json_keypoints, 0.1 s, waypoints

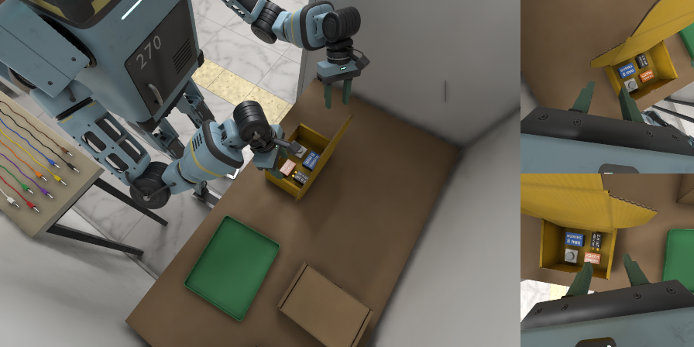R 489 -103 168, 35 9 -93, 21 -98 -1, 55. L 551 145 195, 29 -36 -88, -72 -70 5, 45. Base. Camera 608 -405 876, -21 33 -92, 89 46 -4
{"right": {"points": [447.4, -113.8, 280.3, 481.2, -66.5, 168.9, 497.3, -139.7, 167.9]}, "left": {"points": [516.1, 188.5, 301.4, 528.0, 122.2, 196.9, 574.4, 167.3, 193.6]}, "base": [0.0, 0.0, 0.000]}

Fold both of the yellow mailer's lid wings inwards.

{"right": {"points": [458.2, -150.0, 308.4, 481.5, -96.0, 197.8, 512.1, -161.1, 195.9]}, "left": {"points": [527.6, 185.1, 312.3, 527.9, 119.6, 206.6, 581.2, 156.2, 203.9]}, "base": [0.0, 0.1, 0.000]}
